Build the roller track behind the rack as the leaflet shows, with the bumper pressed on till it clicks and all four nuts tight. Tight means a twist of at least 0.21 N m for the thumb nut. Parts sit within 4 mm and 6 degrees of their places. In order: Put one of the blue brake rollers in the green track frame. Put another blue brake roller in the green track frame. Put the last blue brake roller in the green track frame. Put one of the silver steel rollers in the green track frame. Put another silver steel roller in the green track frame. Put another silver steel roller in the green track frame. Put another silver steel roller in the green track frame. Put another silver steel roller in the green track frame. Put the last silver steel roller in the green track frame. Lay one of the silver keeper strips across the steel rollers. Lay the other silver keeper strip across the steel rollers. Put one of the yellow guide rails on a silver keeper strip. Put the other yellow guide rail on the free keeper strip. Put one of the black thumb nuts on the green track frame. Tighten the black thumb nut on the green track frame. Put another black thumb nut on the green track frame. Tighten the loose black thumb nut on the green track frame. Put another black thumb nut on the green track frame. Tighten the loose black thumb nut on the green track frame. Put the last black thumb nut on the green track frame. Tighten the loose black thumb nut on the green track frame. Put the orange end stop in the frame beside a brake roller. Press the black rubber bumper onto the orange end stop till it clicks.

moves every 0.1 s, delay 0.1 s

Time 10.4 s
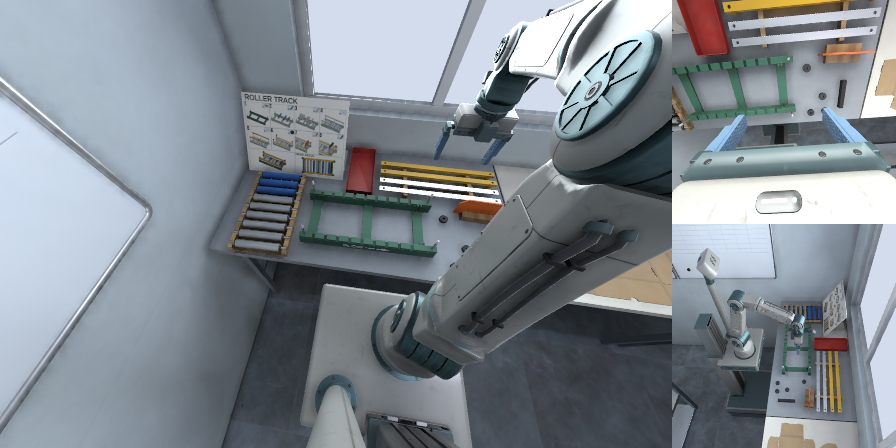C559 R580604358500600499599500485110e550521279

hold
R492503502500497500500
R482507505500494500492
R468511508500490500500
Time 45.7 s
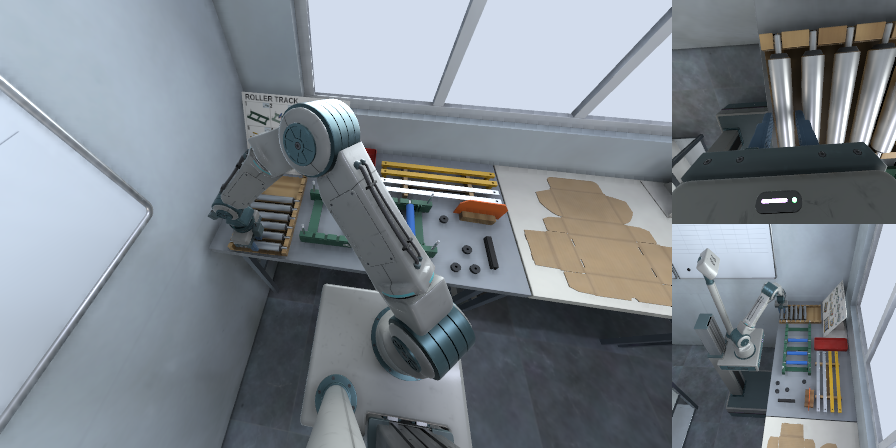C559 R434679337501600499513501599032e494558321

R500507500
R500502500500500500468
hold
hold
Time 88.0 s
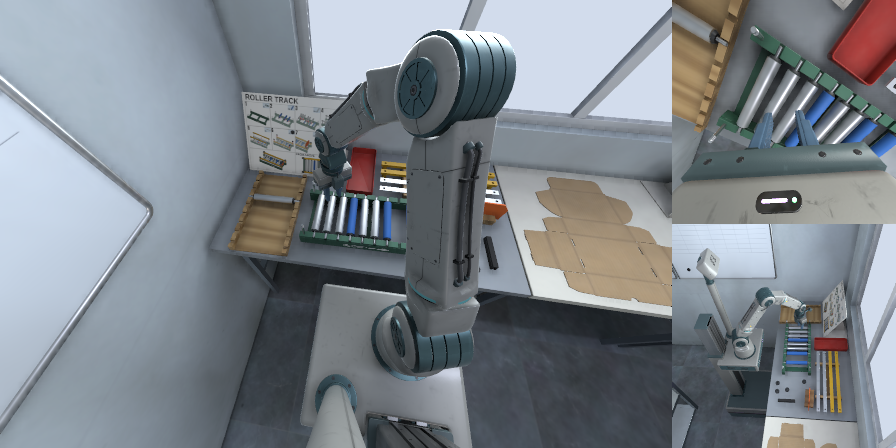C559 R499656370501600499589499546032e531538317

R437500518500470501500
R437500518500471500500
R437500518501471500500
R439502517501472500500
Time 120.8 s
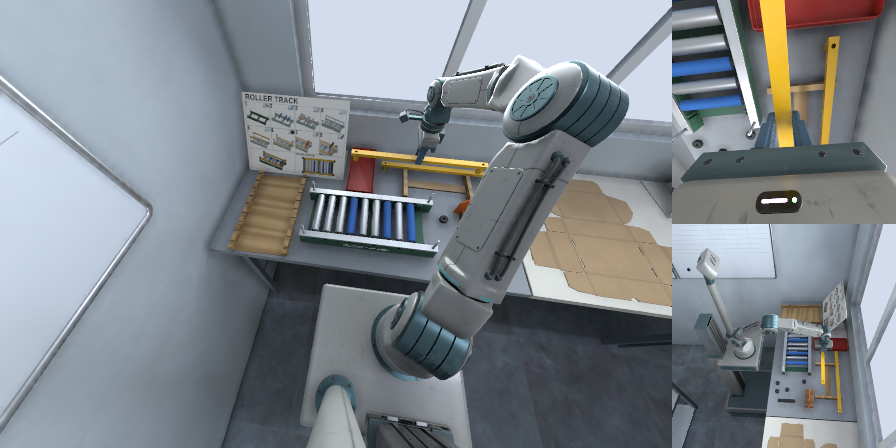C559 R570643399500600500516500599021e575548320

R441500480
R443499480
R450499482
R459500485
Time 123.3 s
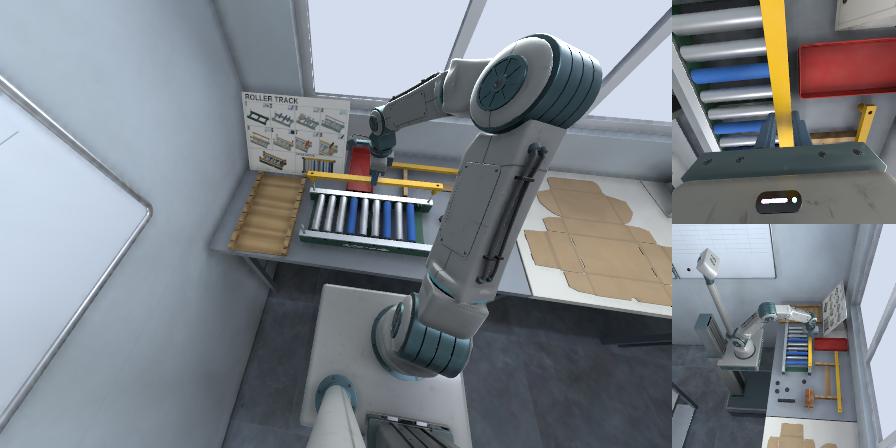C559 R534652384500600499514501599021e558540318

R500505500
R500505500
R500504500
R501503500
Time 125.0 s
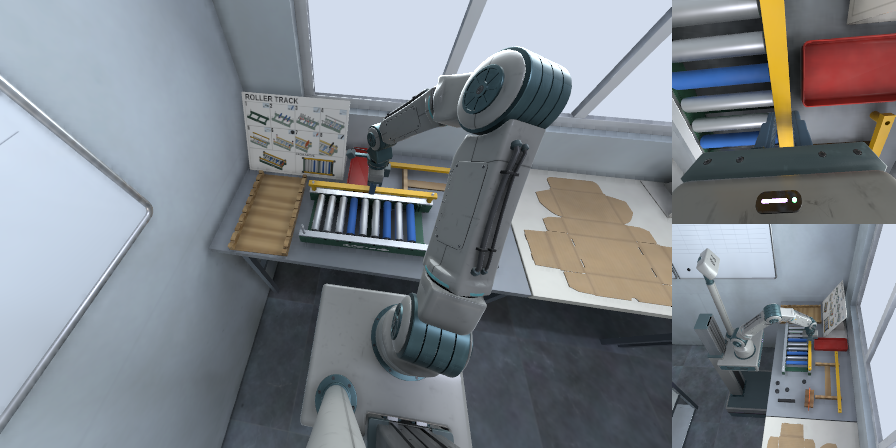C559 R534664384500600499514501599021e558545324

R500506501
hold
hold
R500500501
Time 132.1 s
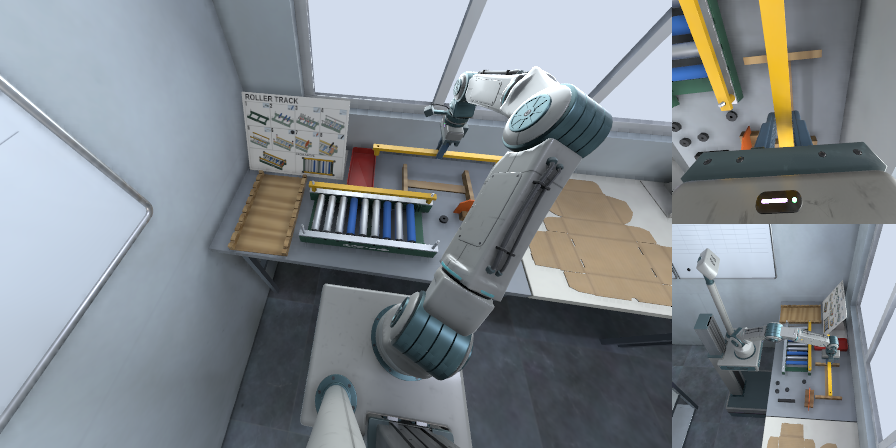C559 R592644405500600499516500599021e583557324

R455499453
R454500454499499500500
R455500454
R456500454500499501500
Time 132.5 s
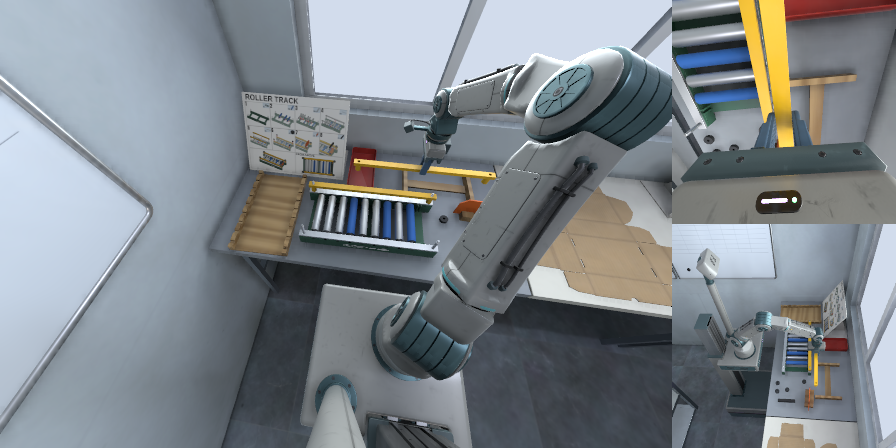C559 R573644386501600499516501599021e575541312

R455499454
R455499454
R455500454
R456500454
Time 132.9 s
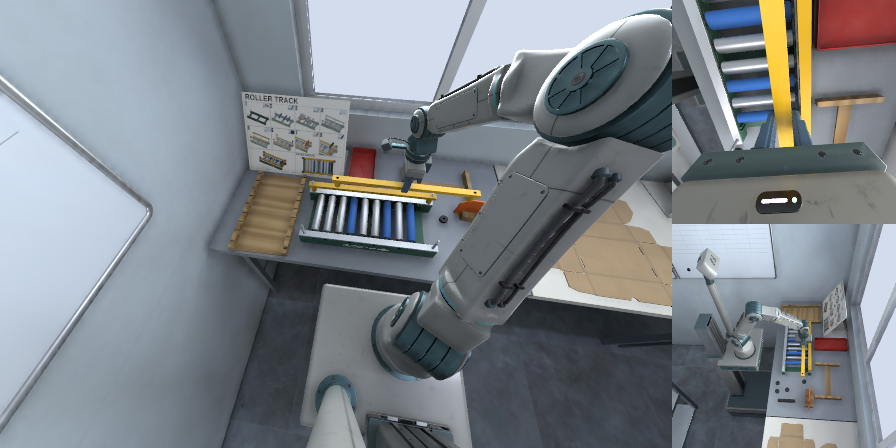C559 R554643366500600500515500599021e564530300

R457499455
R458499457499499500500
R463500462
R469500468
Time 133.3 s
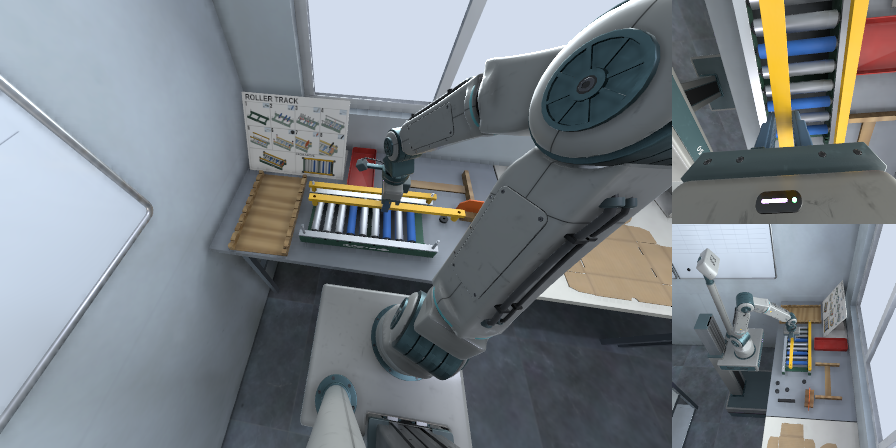C559 R536643348500600499515501599021e553524288

R478503477
R486508486
R493512494
R498513498
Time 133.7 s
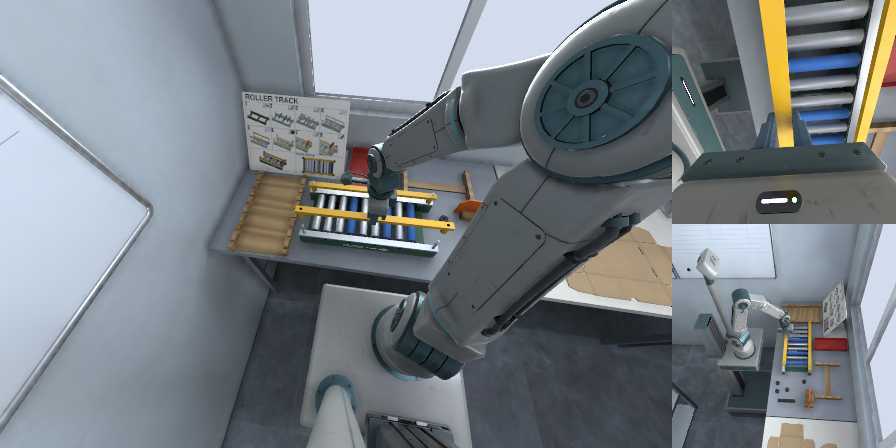C559 R528646340500600499514501599021e548522284

R500510500
R500507500
R500505500
R500504500
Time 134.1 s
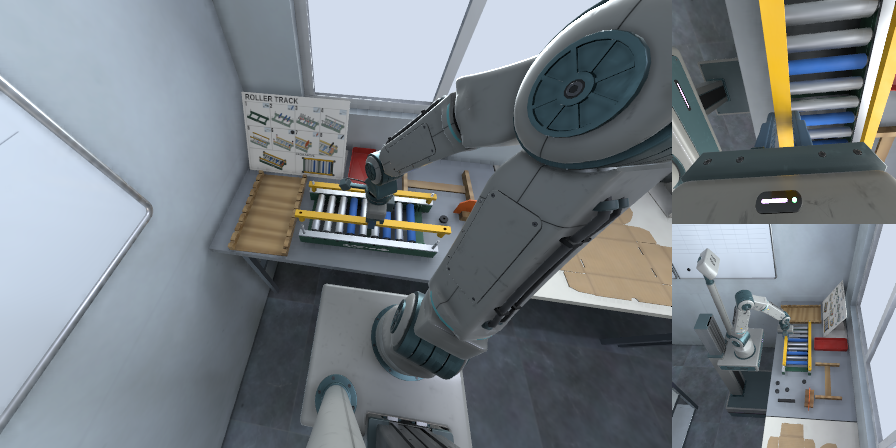C559 R528650339500600499514501599021e549523288

hold
R500501500
R500500500
hold
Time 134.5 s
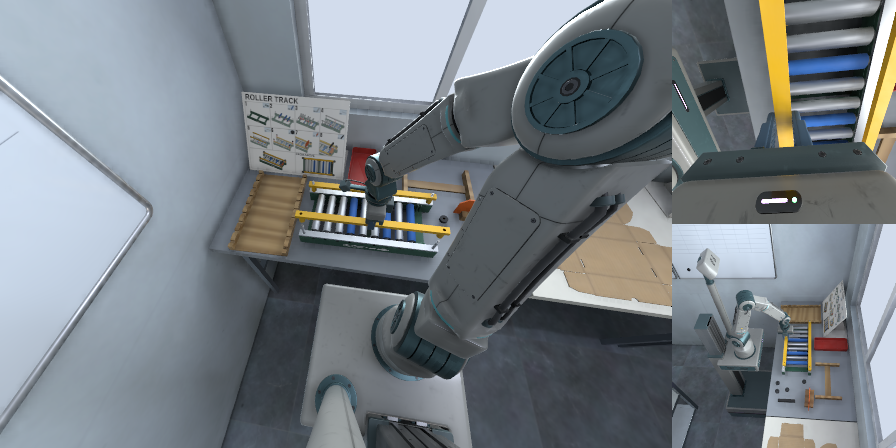C559 R528651339500600499514501599021e549523289

hold
R500501496
R500502491
R499504491
R499505494
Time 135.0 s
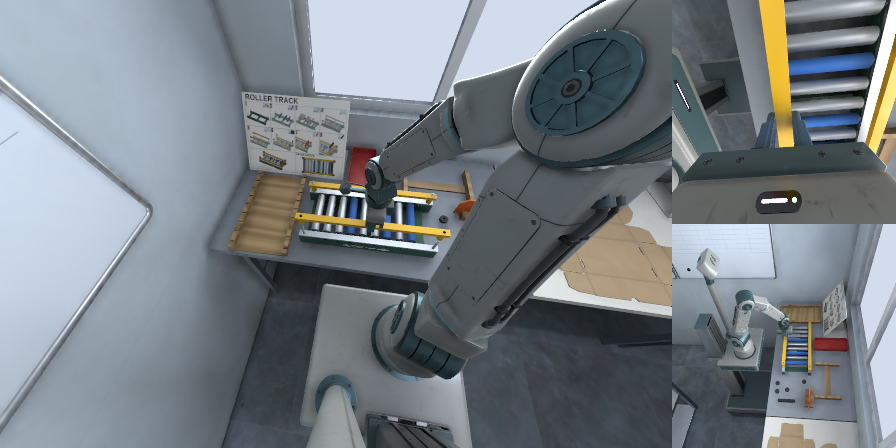C559 R528652338500600499514501599021e549523288

R500506498
R500505500
R500505500
R500505500
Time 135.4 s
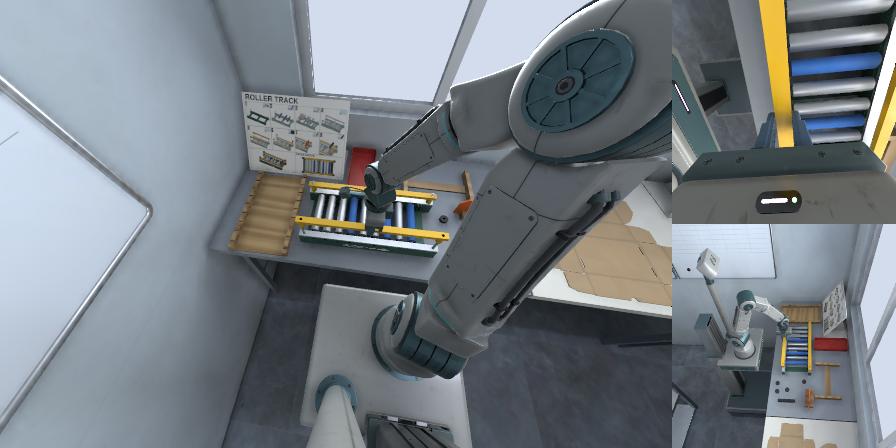C559 R527654336500600499514501599021e549524290

hold
hold
R500500499501500500500
hold
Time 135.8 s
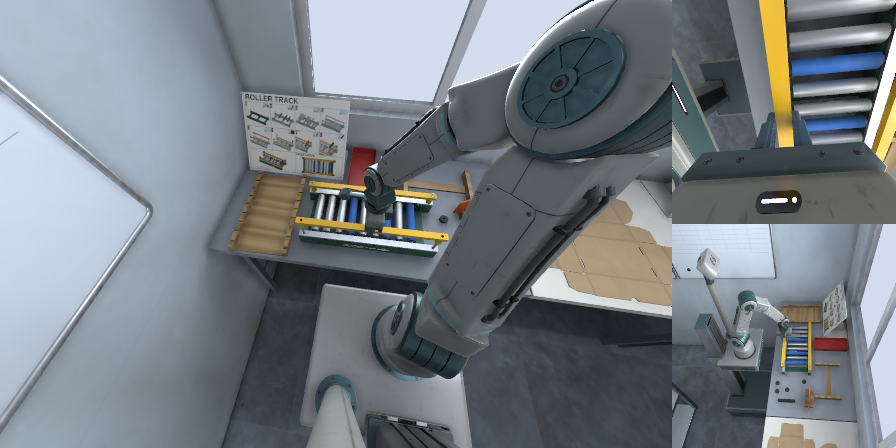C559 R527655336500600499514501599021e550524291

hold
R500504500
R500510500
R500514500
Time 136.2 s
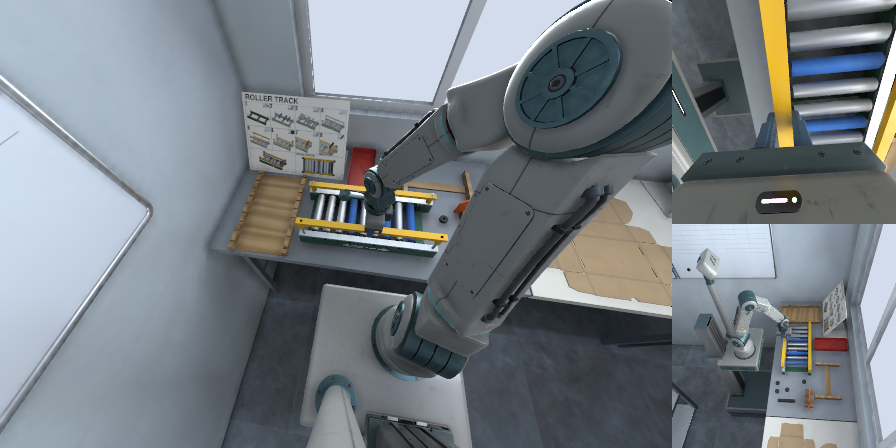C559 R527657336500600500514500599021e549524292

R500515500
R500513500
R500511500
R501509500
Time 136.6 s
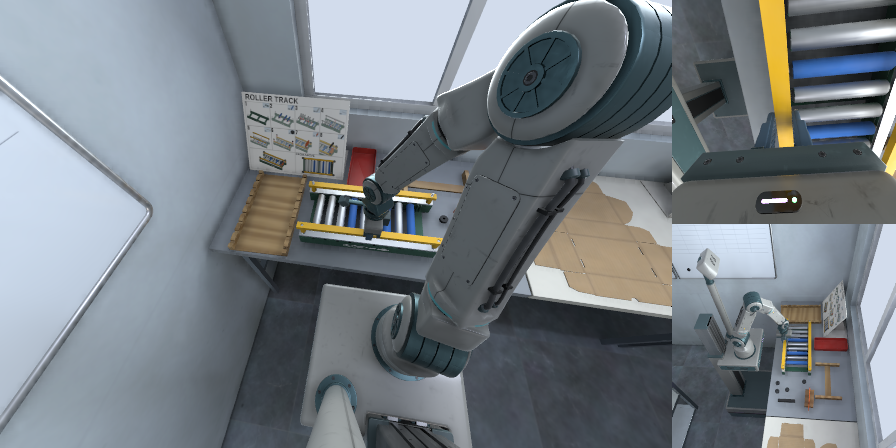C559 R527662336500600500514500599021e550527298

R500508500
R500507500
R500506500
hold
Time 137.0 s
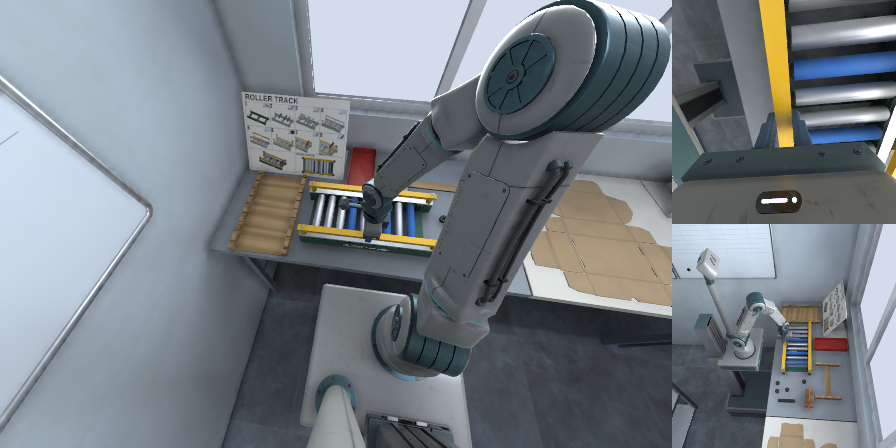C559 R527666336500600500514500599022e549529302

hold
R500500500
hold
hold
hold
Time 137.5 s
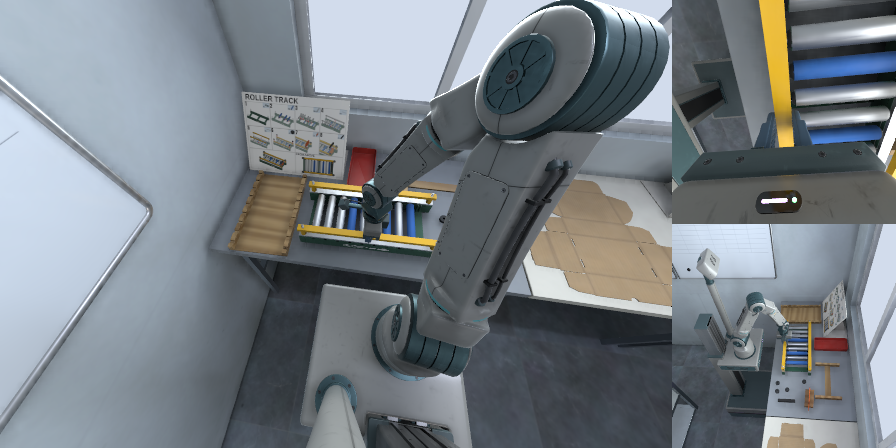C559 R527666336500600500514500599021e549529302

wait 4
R500499500500500500514
R500500500500500500511
hold
R500495500
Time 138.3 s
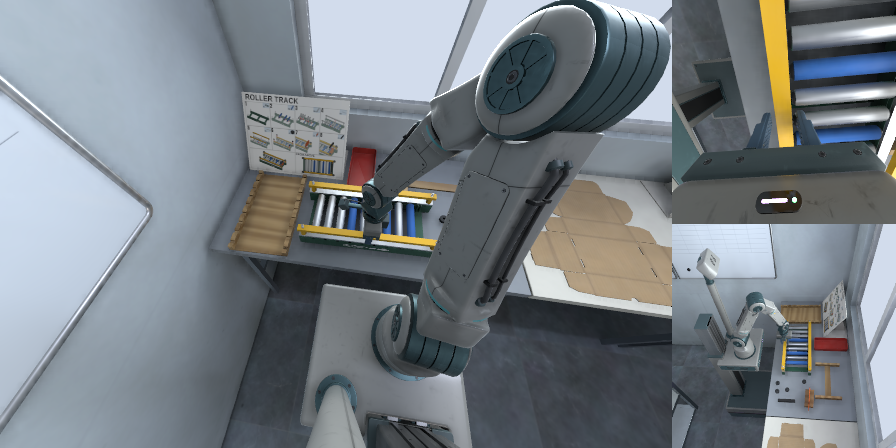C559 R527666336500600500514500599033e549529302

R501487500
R504473499
R508459497
R524462493500499500500
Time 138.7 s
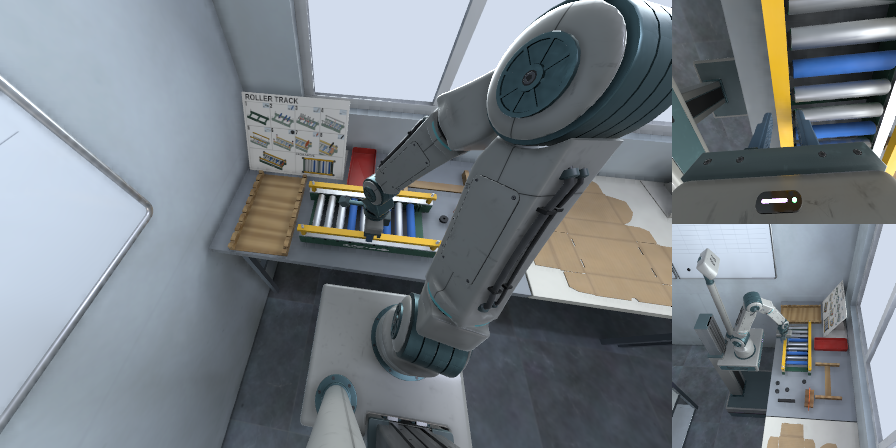C559 R528660336500600500514500599032e550526296

R546480487500498500504
R562495484499498500500
R566499484499498500500
R566499483499497499500
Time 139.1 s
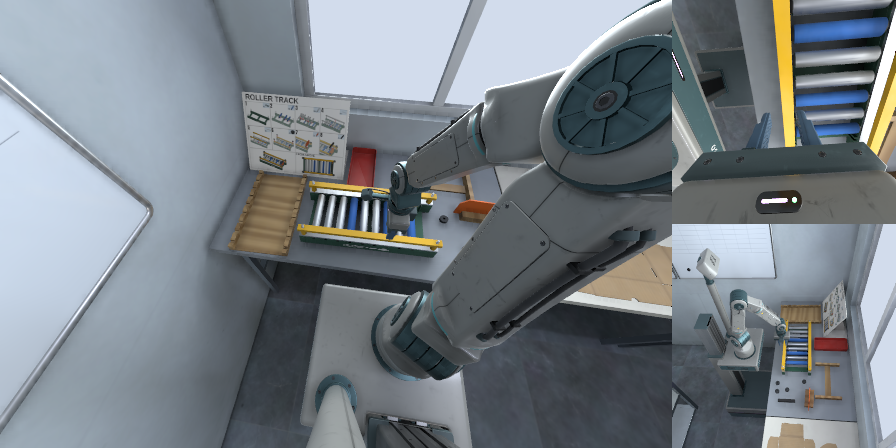C559 R544650332500600500512500599036e550521279

R566500482500497499503
R566500482500498499500
R566500482500498499500
R562501483499498499500
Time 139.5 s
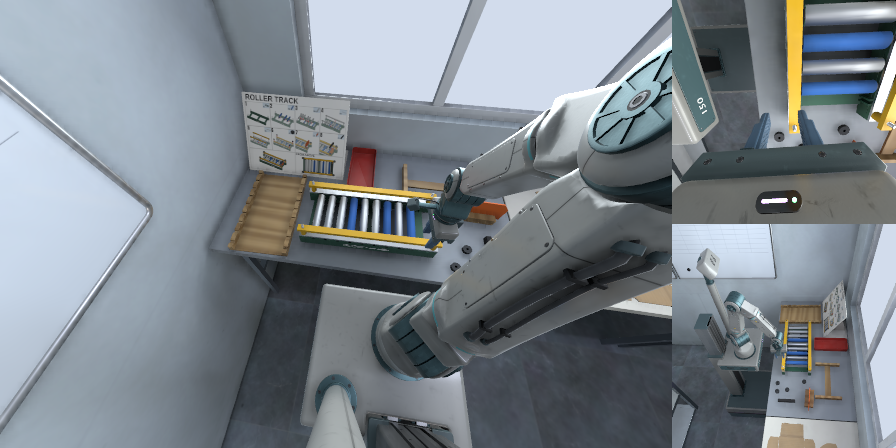C559 R568650325500600500509500600039e554521275

R556504485499498499500
R545508489
R533513492500499499503
R522516495500499499500
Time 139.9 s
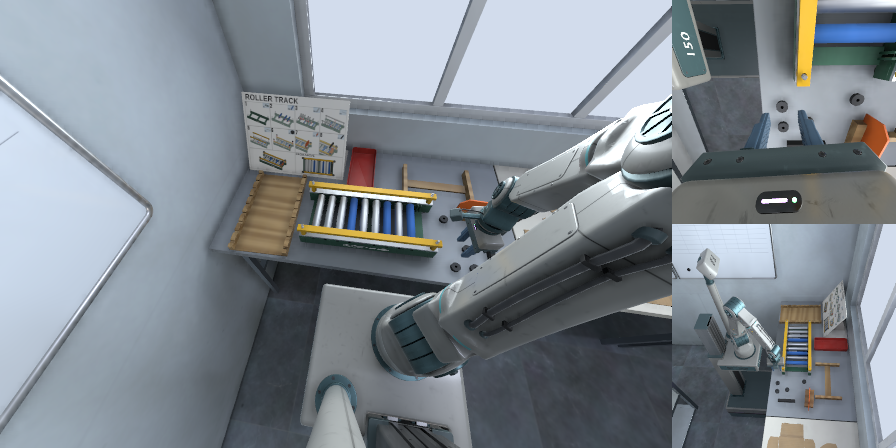C559 R592651318500600499506501600039e563522275

R514518496
R509519498
R505520499
R503521499
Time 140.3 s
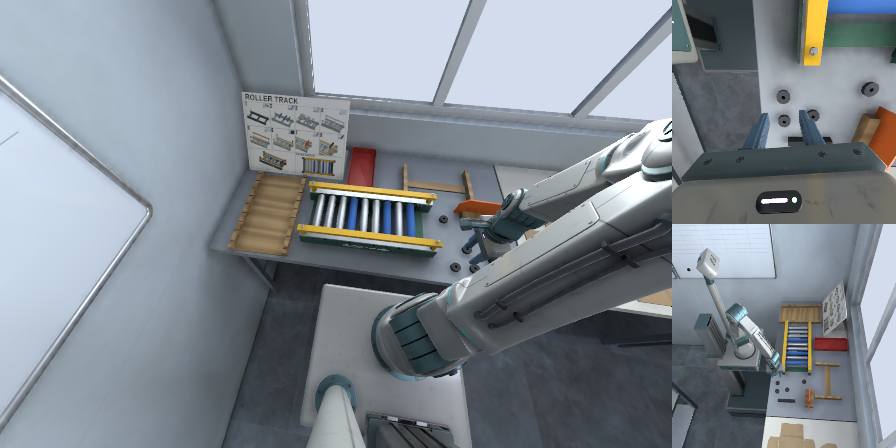C559 R601659316500600499505501600042e573526278

R501521500
R501521500
R500521500
R500520500
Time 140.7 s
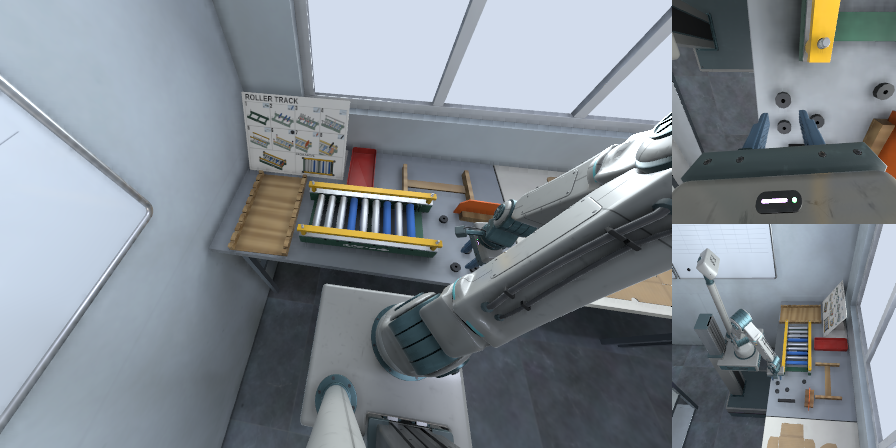C559 R601667316500600499505501600042e580530284

R500516500
R500510500
hold
R500501500
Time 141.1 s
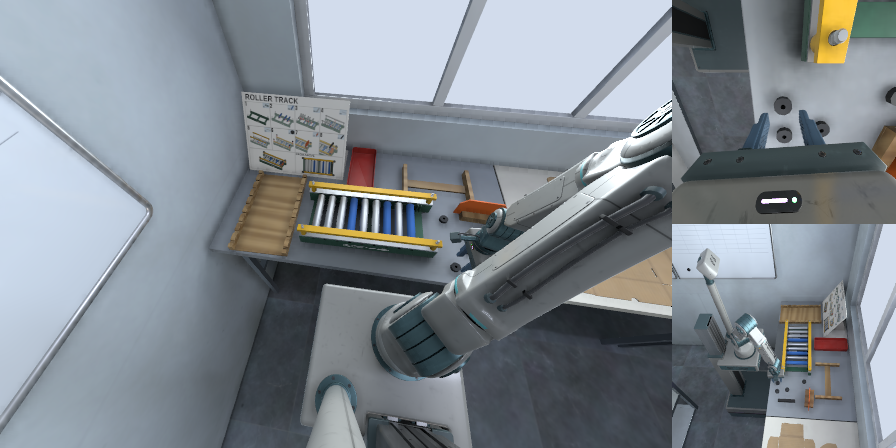C559 R601675316500600499506501600042e584534289

R500500500
hold
R499505500
R498512499
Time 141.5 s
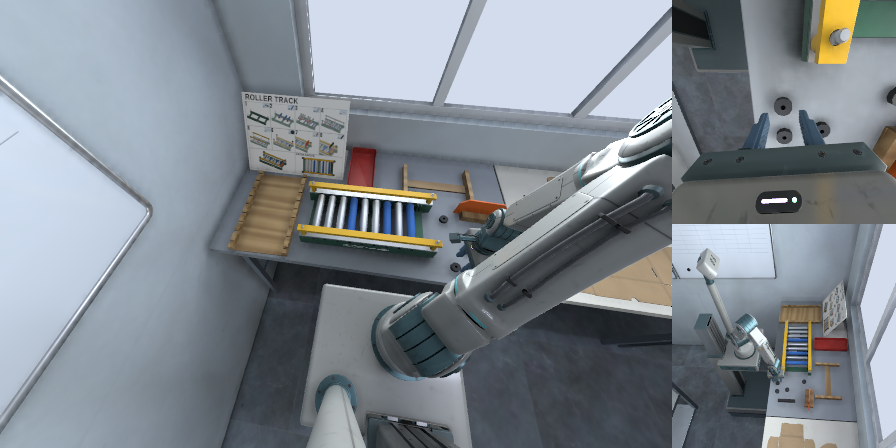C559 R601675316501600499505501600042e584534289

R498517499500499501500
R499519500
R500517500
R499513500
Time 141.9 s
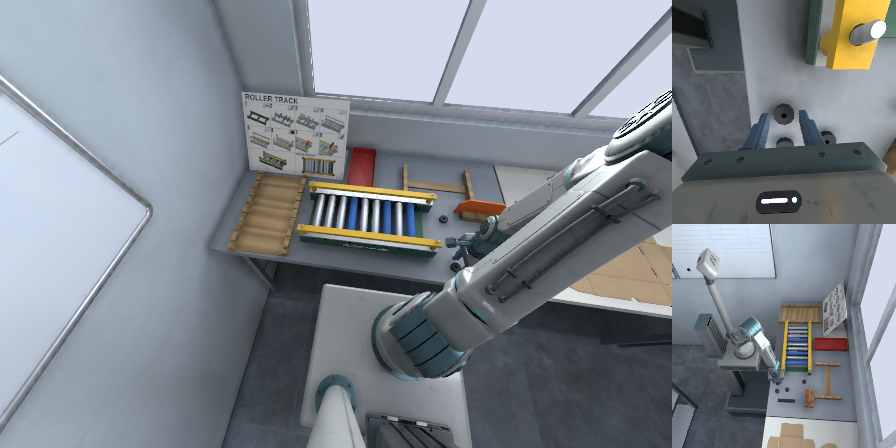C559 R601682316500600499505501600042e588538294

R500508499
R500504500500500500460
R500501500500500500460
R500500500500500500471
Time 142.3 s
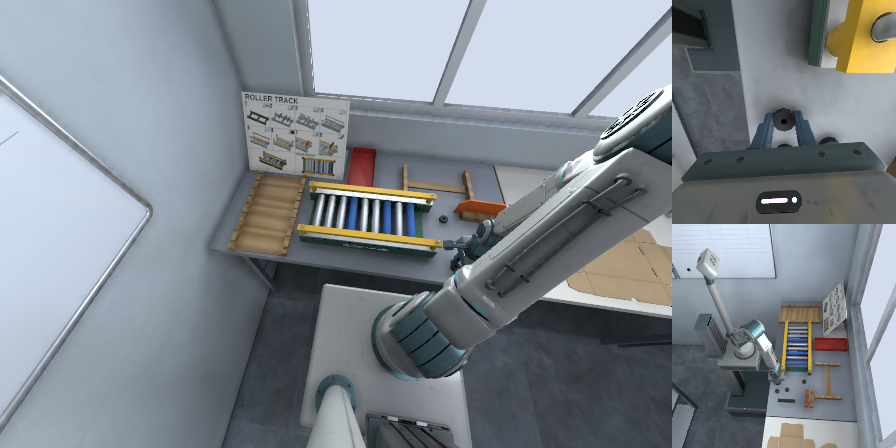C559 R601685316500600499505501600029e590541298

hold
hold
R500494500
R500485500
R499472500
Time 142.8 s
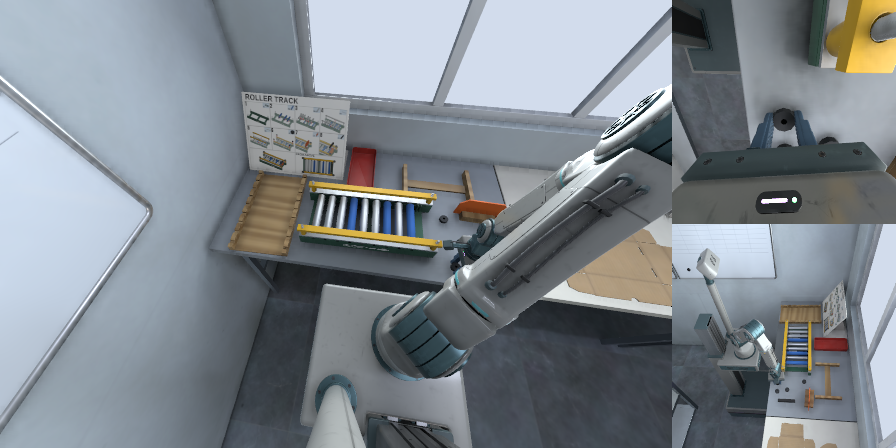C559 R601684315500600499505501600029e589540297

R500459499
R498448500
R495442500500499500500
R482447503500494500500
